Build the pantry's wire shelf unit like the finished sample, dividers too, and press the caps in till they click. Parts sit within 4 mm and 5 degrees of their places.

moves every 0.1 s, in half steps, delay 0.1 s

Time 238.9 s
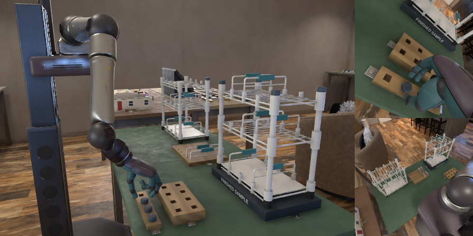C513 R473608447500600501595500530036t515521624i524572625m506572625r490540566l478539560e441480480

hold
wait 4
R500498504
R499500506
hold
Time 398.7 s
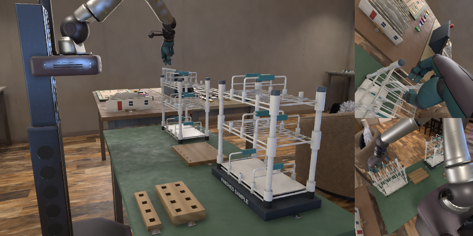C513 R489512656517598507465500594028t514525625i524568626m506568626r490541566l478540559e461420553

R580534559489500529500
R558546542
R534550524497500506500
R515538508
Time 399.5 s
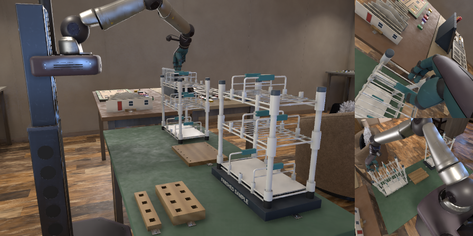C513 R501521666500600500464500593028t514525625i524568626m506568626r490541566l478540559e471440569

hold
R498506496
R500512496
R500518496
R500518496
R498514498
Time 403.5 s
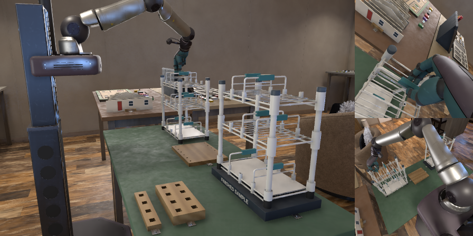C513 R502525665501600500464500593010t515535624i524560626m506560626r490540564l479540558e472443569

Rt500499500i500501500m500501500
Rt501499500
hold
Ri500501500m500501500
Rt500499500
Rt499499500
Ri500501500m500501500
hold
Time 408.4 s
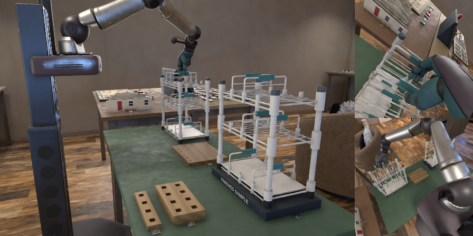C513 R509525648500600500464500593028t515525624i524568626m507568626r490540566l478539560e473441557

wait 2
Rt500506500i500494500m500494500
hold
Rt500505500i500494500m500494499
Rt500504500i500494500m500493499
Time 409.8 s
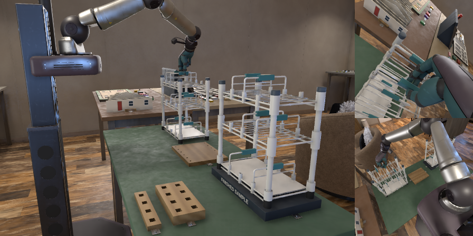C513 R509526648500600500464500593010t515532624i524557626m507557625r490540565l479539559e473441557

hold
Rt500502500r500500499l500500499
hold
hold
hold
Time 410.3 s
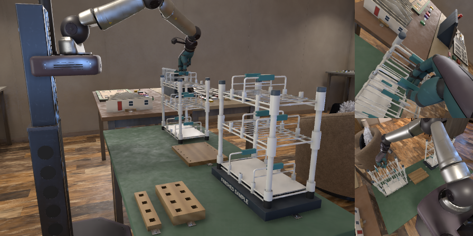C513 R509526648500600500464500593010t515532625i524557625m507557625r490540564l479540558e473441557

hold
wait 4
R496498502
hold
R496498504
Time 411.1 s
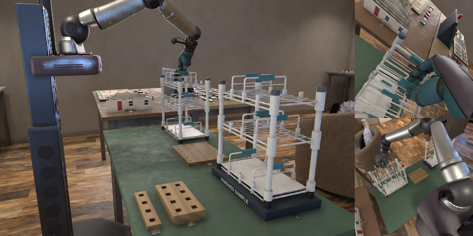C513 R509526648500600500464500593010t515532625i524557625m507557625r490540564l479539558e473441557

hold
hold
hold
Rt500499500i500501500m500501500
Rt501499500
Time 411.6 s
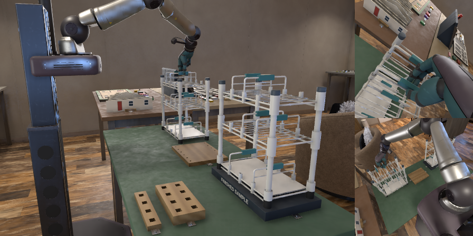C513 R508526649500600500464500593010t515532625i524558625m507558625r490540564l479539558e473441557

hold
Rt500499500i500501500m500501500
hold
hold
Ri500501500m500501500
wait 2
Rt500496499i500507500m499507500r500500502l500500502
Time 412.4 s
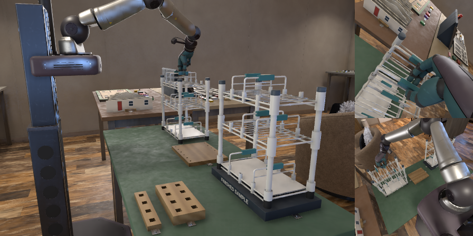C513 R508526649500600500464500593014t515531625i524560625m507560625r490540564l479539558e473441558

hold
Rt500497500
hold
hold
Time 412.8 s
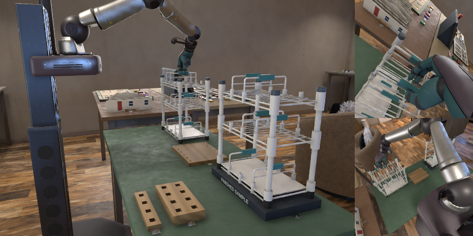C513 R508526649500600500464500593025t515527624i524566625m506567625r490540566l478539560e473441558

hold
hold
R498498496t500506500i500495500m500496500
hold
Rt500506500i500495500m500496500
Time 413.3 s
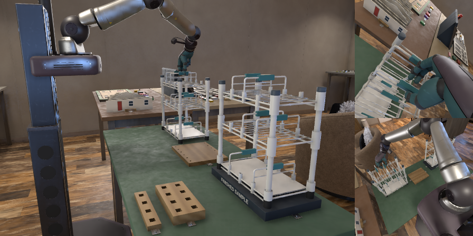C513 R508526649500600500464500593023t515528625i524565625m506566625r490540566l478539560e473441557

R498498496t500505500i500495500m500496500
Rt500505500i500495500m500496500
Rt500505500i500495500m500496500
Rt500500499i499500499m500496500
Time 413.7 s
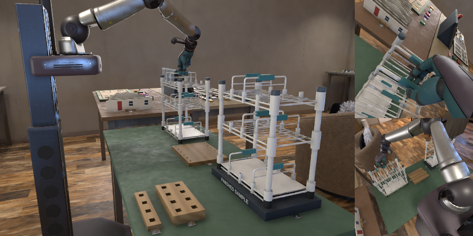C513 R508526648500600500464500593010t515535625i524559626m506560625r490540566l478539560e473441557

Rt500503499i499498499m501500500
Rr500500499l501500499
hold
Rr500500498
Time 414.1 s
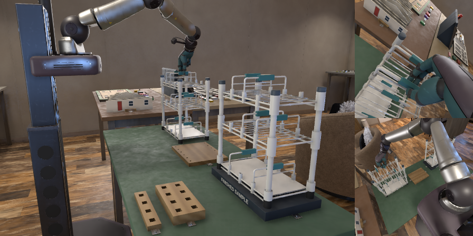C513 R508526648500600500464500593010t515535625i524559625m507560625r490540566l479539560e473441557

hold
Rt500502500i500499500l500500499
hold
hold
Rt500502499
hold
Rt500501499
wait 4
R500498496
R501498494
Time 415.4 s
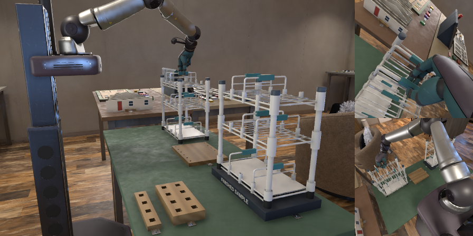C513 R508526648500600500464500593011t515534625i524559626m507560625r490540564l479539558e473441557

hold
hold
hold
hold
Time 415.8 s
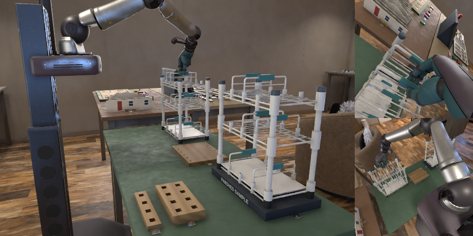C513 R509526648500600500464500593011t515534625i524559626m507560625r490540564l479539558e473441557

Rt501499500i500501500m500501500
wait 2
Ri500501500m500501500
Rt499499500
hold
Ri500501500m500501500
hold
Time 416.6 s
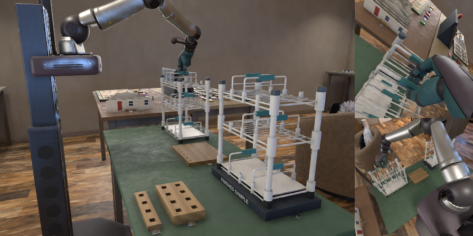C513 R509526648500600500464500593014t515533625i524561626m507562625r490540564l479539558e473441557

hold
Ri500501500m500501500
Rt500494500i500505500m499505500r500500502l500500502
hold
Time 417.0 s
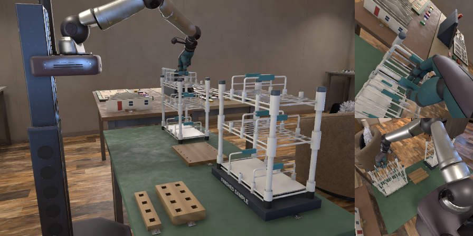C513 R509526648500600500464500593015t515532625i524562626m507563625r490540564l479539558e473441557

hold
hold
hold
hold
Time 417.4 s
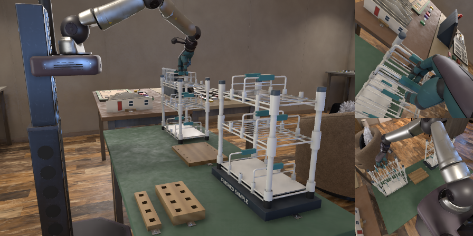C513 R509526648500600500464500593025t515527625i524567626m506567625r490540566l479539560e473441557

hold
hold
R498498500t500507500i500493500m500495500
R496498502
Rt500506500i500493500m500495500
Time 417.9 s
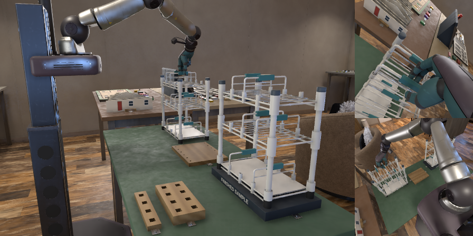C513 R509525648500600500464500593019t515530625i524563626m506565626r490540566l479539560e473441557

Rt500505500i500493500m500495500
Rt500505500i500493500m500495500
Rt500500499i499498499m500495500
Rt500500499m500494499
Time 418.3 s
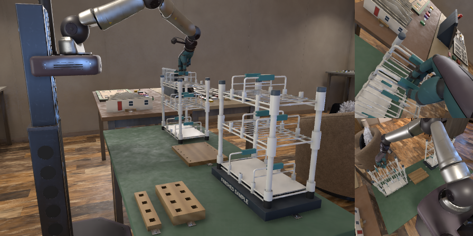C513 R508525648500600500464500593009t515534625i525557627m506559626r490540566l479539560e473441557

Rt500505499i499494499m500500499l500500499
Ri500494499r500500499
Ri500495499
Rr500500499
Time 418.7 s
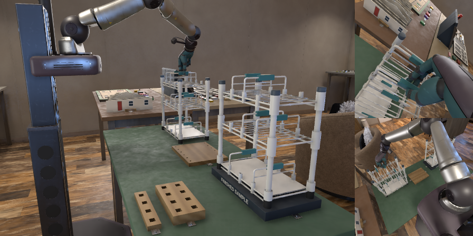C513 R508525648500600500464500593009t515533625i525556627m506558625r490540566l478539559e473441557

hold
Rt500503499i499497499m500499500r500500499
hold
Rl500500499
hold
hold
Rt500502500i500499500
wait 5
R498500500
hold
hold
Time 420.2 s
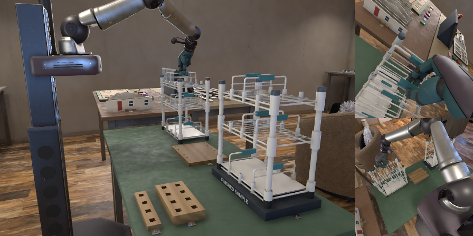C513 R508525648500600500464500593010t515532626i525557627m506557625r490540564l478539558e473441557

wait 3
Rt501499500i500501500m500501500
hold
R498498498
Ri500501500m500501500
hold
Rt499500500
Ri500501500m500501500
hold
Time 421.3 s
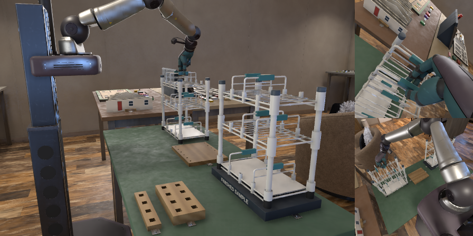C513 R508526649500600500464500593013t515531626i525558627m506559625r490540564l478539558e473441557

hold
Rt501496498i499508498m500507500r500500502l501500501
hold
Rt500496499
Rt500498500l500500501
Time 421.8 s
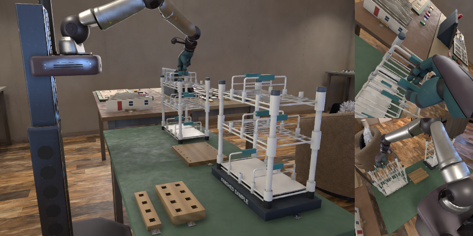C513 R508526649500600500464500593021t515529624i524564625m506565625r490540566l479539559e473441557

hold
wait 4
R498496498
R498492498
R498478498
